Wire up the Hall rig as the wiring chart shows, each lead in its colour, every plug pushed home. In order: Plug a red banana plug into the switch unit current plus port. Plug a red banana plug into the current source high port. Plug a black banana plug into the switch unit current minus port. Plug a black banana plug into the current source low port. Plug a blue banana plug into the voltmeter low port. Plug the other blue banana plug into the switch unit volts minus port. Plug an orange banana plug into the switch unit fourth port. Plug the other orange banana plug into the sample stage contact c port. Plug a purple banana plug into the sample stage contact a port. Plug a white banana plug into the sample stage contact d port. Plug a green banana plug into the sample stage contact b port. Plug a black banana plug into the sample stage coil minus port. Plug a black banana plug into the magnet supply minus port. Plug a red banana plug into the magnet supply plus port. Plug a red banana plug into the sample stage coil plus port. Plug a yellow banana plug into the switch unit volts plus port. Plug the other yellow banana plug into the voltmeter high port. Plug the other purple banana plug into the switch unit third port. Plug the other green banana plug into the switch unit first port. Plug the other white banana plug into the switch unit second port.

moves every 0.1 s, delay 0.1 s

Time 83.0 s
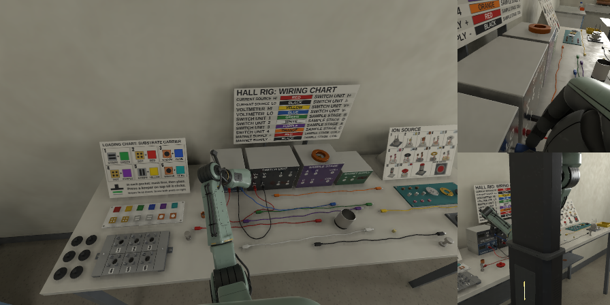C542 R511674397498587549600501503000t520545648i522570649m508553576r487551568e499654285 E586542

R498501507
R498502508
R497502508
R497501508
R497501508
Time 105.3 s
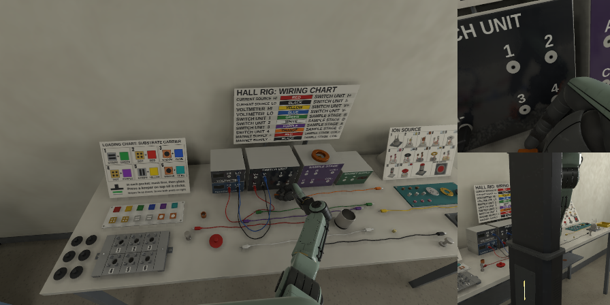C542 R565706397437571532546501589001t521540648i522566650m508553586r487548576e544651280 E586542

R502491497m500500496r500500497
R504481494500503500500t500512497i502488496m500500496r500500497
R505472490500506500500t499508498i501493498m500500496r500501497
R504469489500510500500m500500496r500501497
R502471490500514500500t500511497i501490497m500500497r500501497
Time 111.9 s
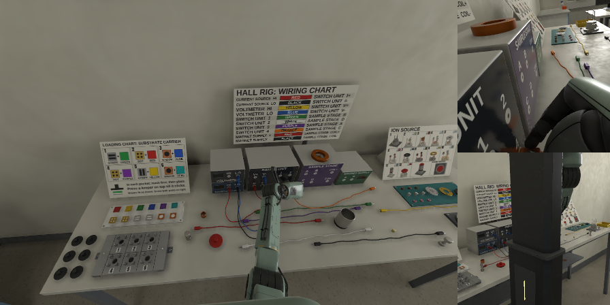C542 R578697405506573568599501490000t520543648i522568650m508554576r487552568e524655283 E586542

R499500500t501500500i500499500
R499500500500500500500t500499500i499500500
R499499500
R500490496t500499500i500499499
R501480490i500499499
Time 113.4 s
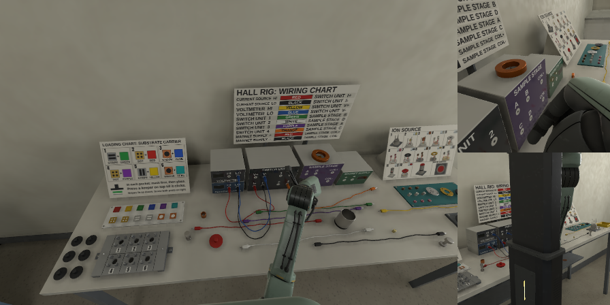C542 R575664381480576561595500531010t520535649i521577650m508552589r487549579e527663264 E586542

R496488481498483499500
R496489482498483499500
R496491485499485500500
R498494489499489500500
R499497494499494500500
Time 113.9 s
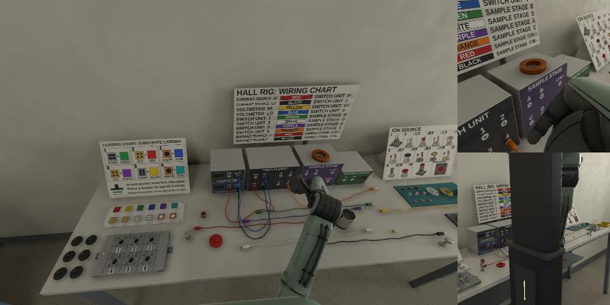C542 R572659372465578552583500556010t520535649i521577650m508552590r487549579e531664262 E586542

R500499498
hold
hold
R499500500
B503500499
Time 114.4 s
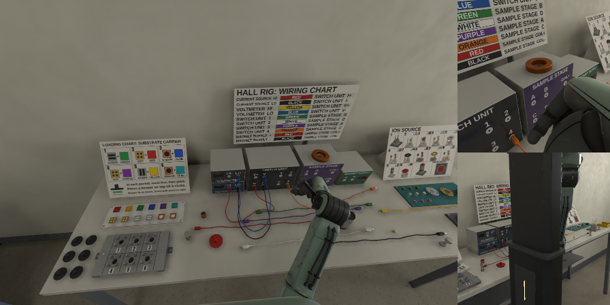C542 R571658371462579549580501560010t520535649i521577650m508552590r487549579e532663261 E586542

B507500499
B513500500
B518500500
B523500500
B528500499
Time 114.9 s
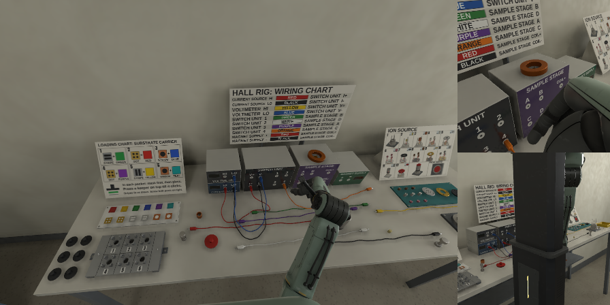C542 R571658371462579549580501560010t520535649i521577650m508552590r487549579e532663261 E586542

B533500499
B537500499
B542500500
B546500500
B549500500
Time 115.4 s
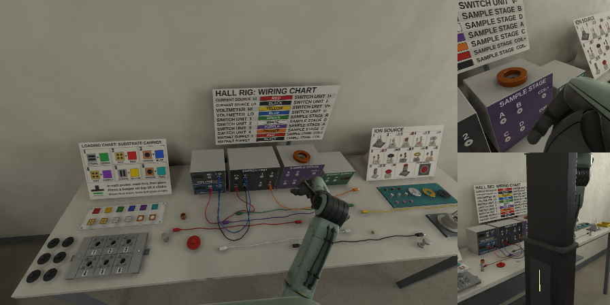C542 R571658371462579549580501560010t520535649i521577650m508552590r487549579e529663261 E586542

B553500499
B556500499
B559500499
B561500499
B563500499
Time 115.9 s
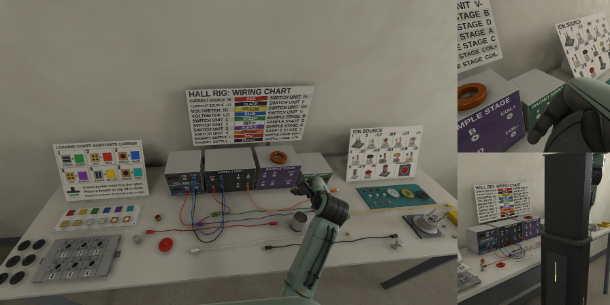C542 R571658371462579549580501560010t520535649i521577650m508552590r487549579e528663261 E586542

B564500499
B565500500
B565500500
B566500499
B565500499
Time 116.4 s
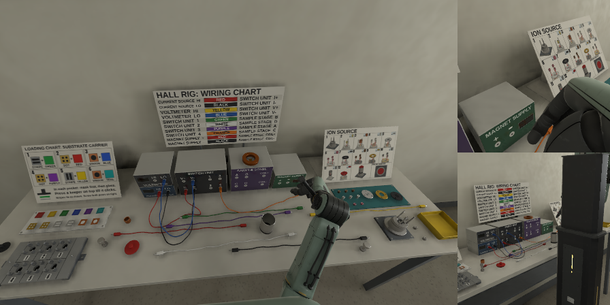C542 R571658371462579549580501560010t520535649i521577650m508552590r487549579e528663261 E586542

B565500499
B563500499
B562500499
B560500499
R500500500 B557500500
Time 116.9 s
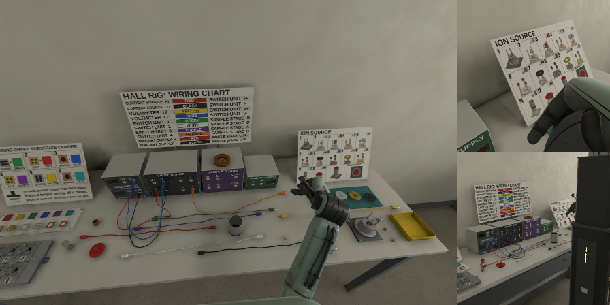C542 R571658371462579549580501560010t520535649i521577650m508552590r487549579e531663261 E586542

B554500500
B552500499
B548500499
B544500500
B540500500
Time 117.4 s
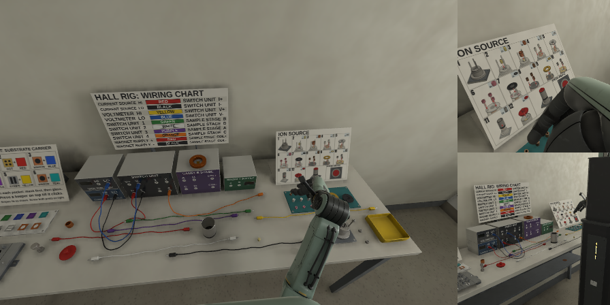C542 R571659371462579549580501560010t520535649i521577650m508552590r487549579e529663261 E586542

B536500499
B531500499
B526500500
B521500500
B516500500
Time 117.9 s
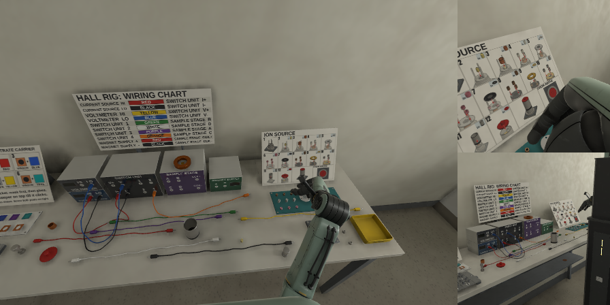C542 R571659371462579549580501560010t520535649i521577650m508552590r487549579e530663261 E586542

B510500500
B505500500
hold
hold
hold
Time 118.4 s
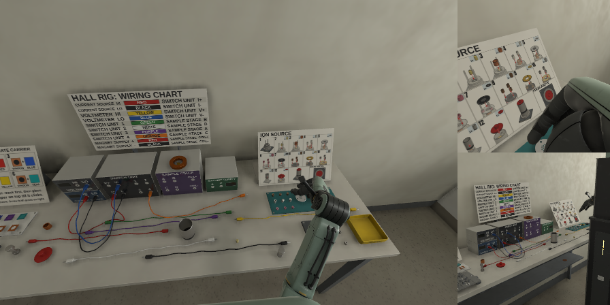C542 R571658371462579549580501560010t520535649i521577650m508552590r487549579e532663261 E586542

hold
R500501501500499500500
R495504504500496500500
R490509507499492499500
R485513511499488499500
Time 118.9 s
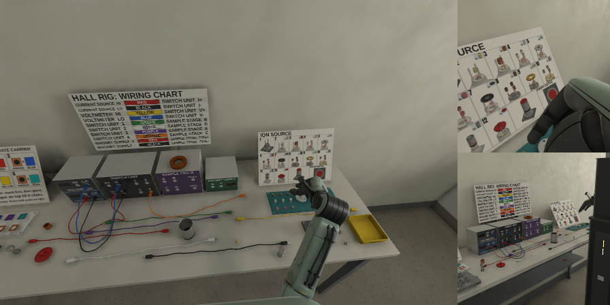C542 R569661372460579546576501565010t520535649i521577650m508552590r487549579e532663262 E586542

R483516514499485499500
R482517515499484499500
R482516515499483499500
R481514514499482498500
R481514514499482498500
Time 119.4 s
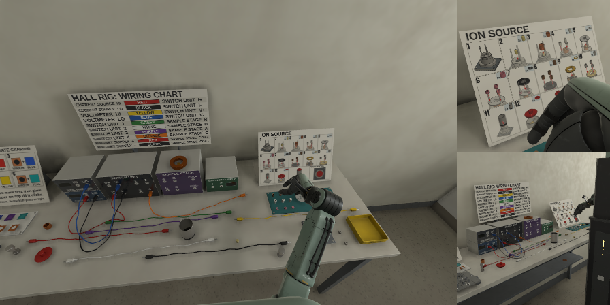C542 R560669379451581532555501583010t520535649i521577650m508552590r487549579e533661266 E586542

R482513514499483499500
R483513514499483499500
R483512514500483498500
R482511514500483498500
R482510514500483498500
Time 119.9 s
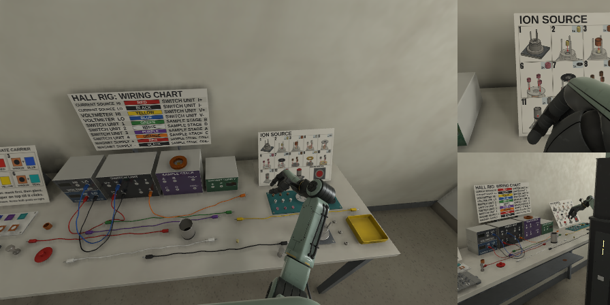C542 R549676386446583513525501597010t520535649i521577650m508552590r487549579e537657275 E586542

R482510514500483498500
R482510514500483498500
R481509514500483498500
R480509515500484498500
R481510515501484498500
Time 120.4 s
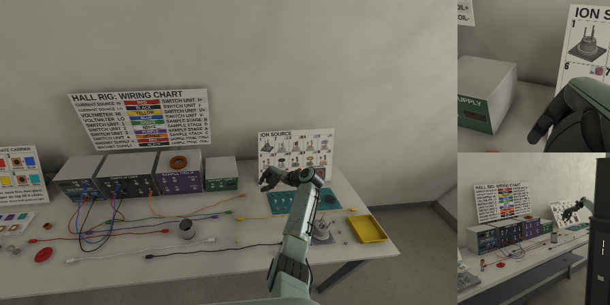C542 R538682394448585493488502599010t520535649i521577650m508552590r487549579e539646291 E586542

R482515513501486498500
R485520510501489498500
R491523506500493499500
R496522503500497499500
R499514501
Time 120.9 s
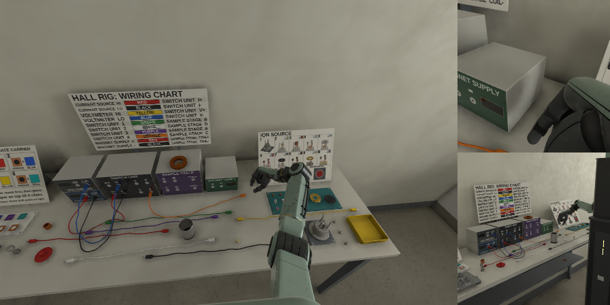C542 R532692398452586484470502595010t520535649i521577650m508552590r487549579e540638300 E586542

R500504500501500500500
hold
hold
R500489497501500498500t500499500i500501500
R499478493501499496500
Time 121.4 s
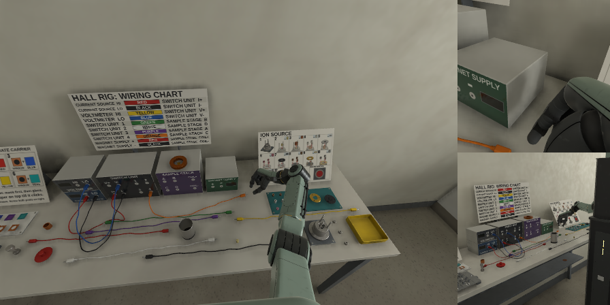C542 R531694398452587484470501595010t520535649i521577650m508552590r487549579e540637301 E586542

R496476487502498494500
R494479482503497491500
R493484480504496488500
R492488480505495486500
R492492481506494485500
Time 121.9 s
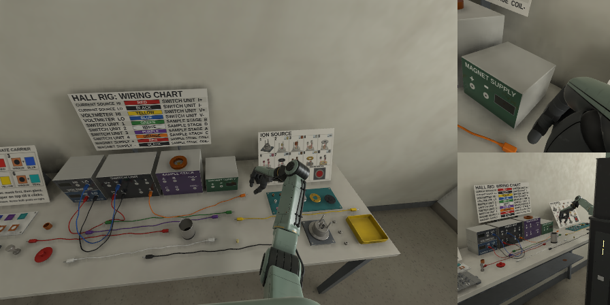C542 R530683390469594489466500594012t519534649i521578650m508552590r487549579e534647292 E586542

R491494484506494485500
R491495487506494485500
R491497489507494485500
R491499492508495485500
R491500494508495486500
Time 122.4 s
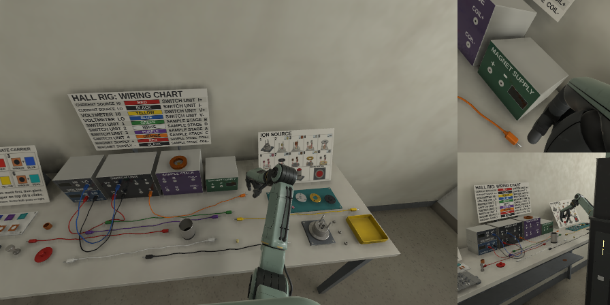C542 R527680383498600500456499590012t519534649i521578650m508552590r487549579e526655282 E586542

R491502496508495486500
R491504499508495486500
R490506502509495486500
R490508505509495486500
R490510508509495486500
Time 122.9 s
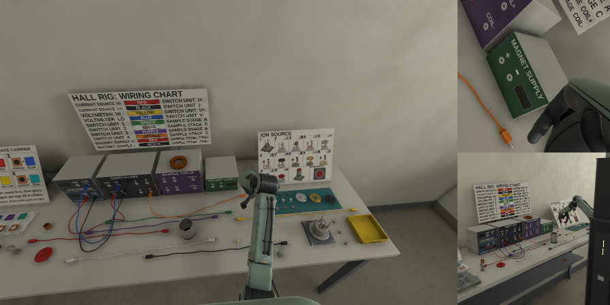C542 R523682383524596517448498585012t519534649i521578650m508552590r487549579e518661273 E586542

R490513511510495486500
R489517515510495486500
R489520519511495487500
R490520519510496489500
R492518517508497492500
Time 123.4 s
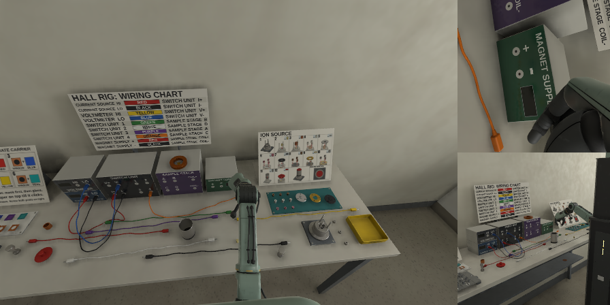C542 R518691393546580538439497579012t520534649i521578650m508552590r487549579e512664266 E586542

R495512512505498496500
R498505505
hold
R500500500500500500500
R500500500
hold
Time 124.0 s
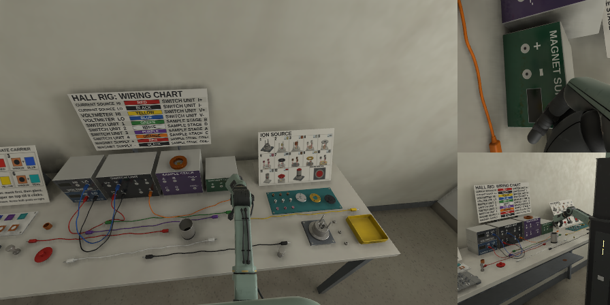C542 R516694397548577542437497578012t520534649i521578650m508552590r487549579e511664267 E586542

R500506500
R500517500500499500500
R500523500
R500523500500499500500
R500519499
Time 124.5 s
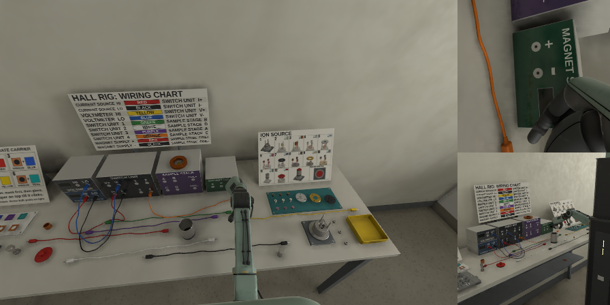C542 R516700397548577542437497578012t520534649i521578650m508552590r487549579e511664266 E586542

R500514499
R500507500
hold
hold
R500502500t501503500i500498500
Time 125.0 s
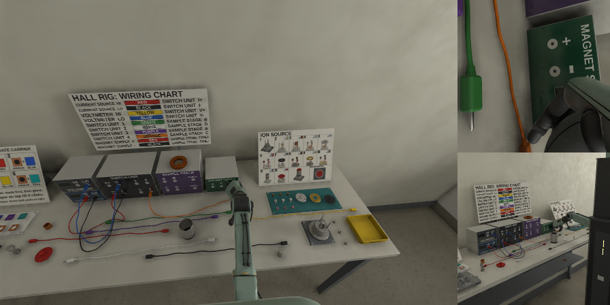C542 R516706397548577543436497577012t518534649i521578650m508552590r487549579e511664266 E586542

Rt501506500i500495500
Ri500495500
Rt501506500i500494500
R500502499500500500500t501505500i501493500
Rt501505500i501492500
Rt501503500i501495499
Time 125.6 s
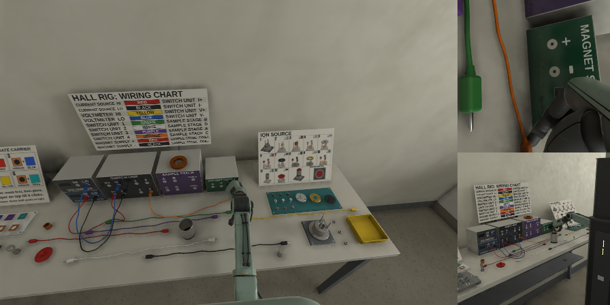C542 R516706397548576543436496577003t519541649i521573651m508552590r487549579e511664266 E586542

Rt501507498i502490497m500500499r500500499
Rt502514495i503484494m500499496r500500496
Rt503518493i504480492
R500501498i503481493m500500496r500500496
R498495496t503518494i503481493m500500496r500500497
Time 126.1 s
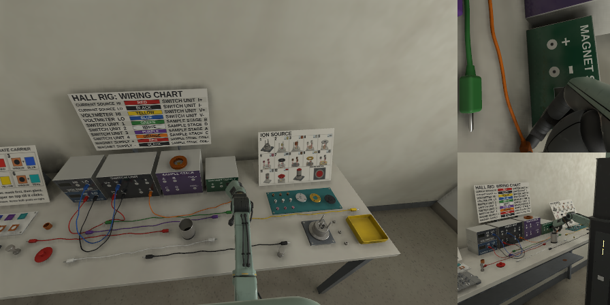C542 R516706397548576544436496577000t518543648i522570650m508552586r487549576e511664265 E586542

R495487494499499500500m500500496r500500497
R489476491500496500500t504516495i503485495m500500496r500501497
R481469487500493500500t504511497i501490497m500500496r500501497
R472466485500490500500t504513496i501489496m500500496r500501497
R465468485500486500500t504515496i501486496r500501497
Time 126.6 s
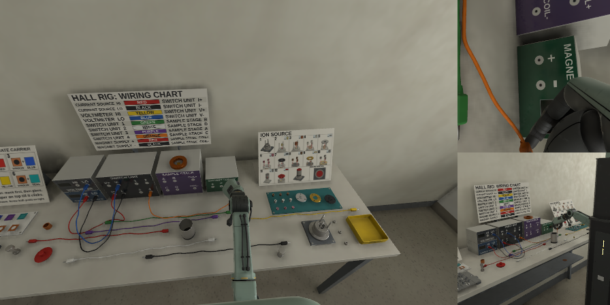C542 R511697393545576546432496573000t518543648i522569650m508552580r487550571e511665262 E586542

R461471486499483500500t504517495i502485495m500501498
R459475488499482500500t505518494i503483494m500501498r500501498
R458479491500482500500t505519493i503482493m500502498
R459483493500482500500
R458485494499481501500t505519494
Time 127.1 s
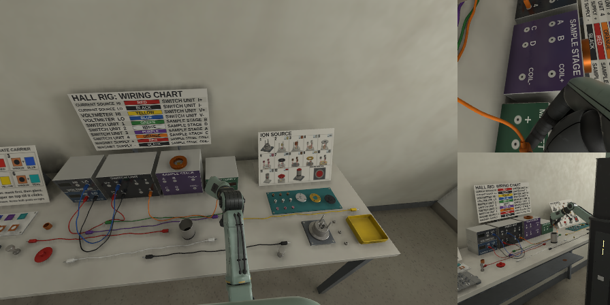C542 R489682386530576558413497549000t518543649i522569650m508553576r487551567e508666261 E586542

R457487494499481501500
R456490494499481501500
R455492495500481500500
R453494495500482500500
R451497494499482501500
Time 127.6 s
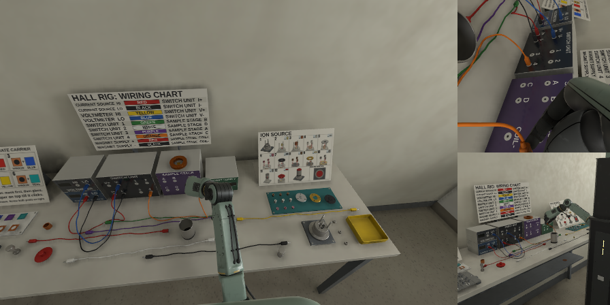C542 R465676383509576564401497516000t518542649i522568650m508554576r487551567e505663268 E586542

R449500492499483501500
R449505492500485501500
R450511493500487501500
R453518494500489500500t506519494i503484494
R460528499500491501500
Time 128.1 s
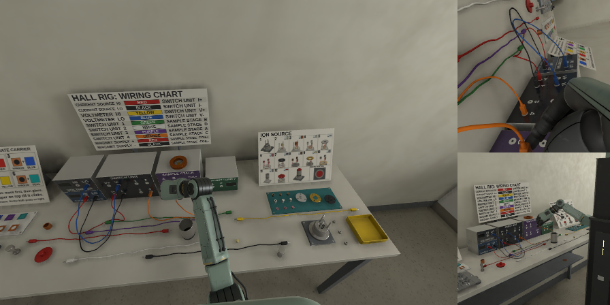C542 R436677379490577563401497487000t518542649i522568650m508554576r487551567e497660274 E586542

R469536506500493501500
R481535514500496501500
R490529519500498501500t506520493
R496519518
R499509514
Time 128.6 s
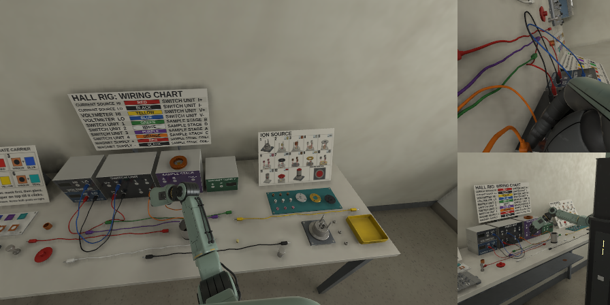C542 R421694384483577562403497477000t519543649i522569650m508554576r487551567e492655280 E586542

R500502507
R500500502t506516495i502486495
Rt505511497i500491497r500501500
Rt505510497i500492497
Rt504510497i501492498
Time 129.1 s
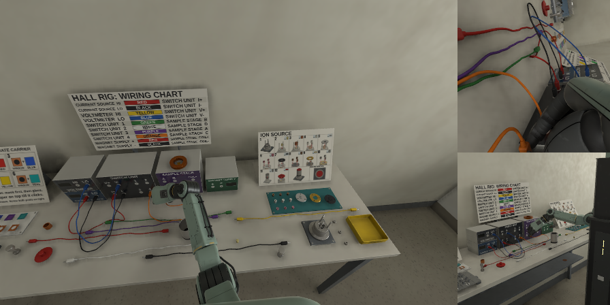C542 R420696388482577562403496476000t520542649i522569651m508554576r487551567e491653284 E586542

Rt503510497
Rt502510497
hold
hold
hold
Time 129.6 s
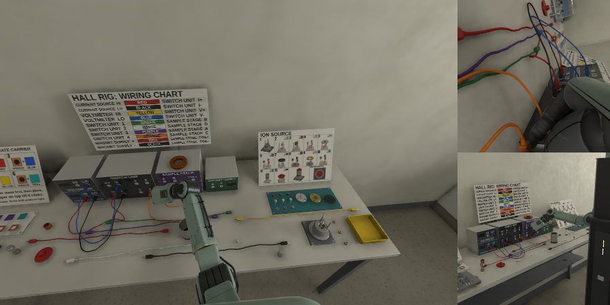C542 R421696388482577562403496477001t521543649i522570651m508554575r487552567e491653284 E586542

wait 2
R501499501
R501499502
R500499503
R500499503
R500499504
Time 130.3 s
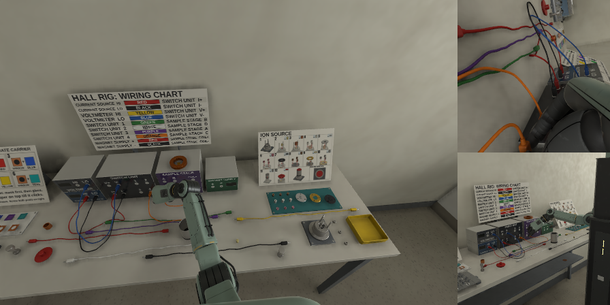C542 R421696389482577562403496477001t521543649i522570651m508554575r487552567e491653284 E586542

R500500504t501509497
R500500505
R500499505
R500499503
hold
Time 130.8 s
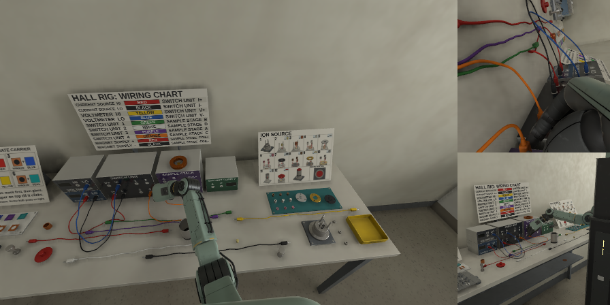C542 R421696391482577562403496476000t521543648i522570651m508554575r487552567e490651287 E586542

hold
hold
R501501502502499500500t501514496i502486495m500500501r500499501
R501502504504497500500t502518494i503481493
R501501506t502521493i503479492
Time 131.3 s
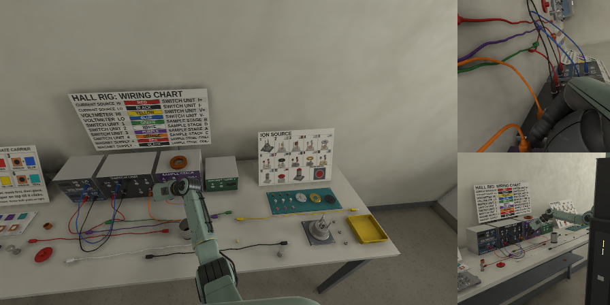C542 R421696392481575563403497475000t521543648i522569651m508554576r487551568e490651287 E586542

R500500507t502525491i504476490
R500501506501500500500t503528489i505473488
R500501507t503531487i506469486
R501500508t504534484i507466483m500500499r500501499
R501500508t504537482i507462480
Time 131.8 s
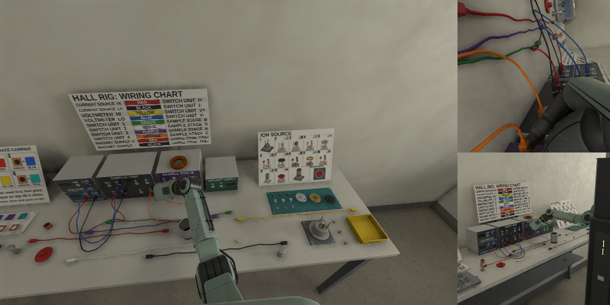C542 R421696394480574564404497474000t521544648i522569651m508554576r487551568e490650289 E586542

R500501509
R500501509
hold
hold
R500500503t502528489i505470487
